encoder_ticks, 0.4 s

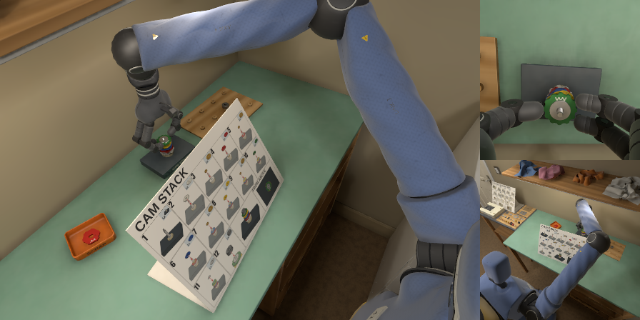R joints 133 15 -130 81 -72 44 55, 866 -115 86, -1 0 -100, -5 100 0, 39, tips 0 -33 159, 15 28 160, -15 29 160. Torso joints 335. Base. Camera 245 228 738, 44 -49 -75, -77 -64 -3
3556,2223,569,2968,1234,2552,2673,39,0,-33,159,15,28,160,-15,29,160,335,0,0,2048

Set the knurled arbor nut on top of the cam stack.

3564,2219,567,2959,1224,2563,2662,47,0,-36,159,15,34,160,-15,33,160,335,0,0,2048
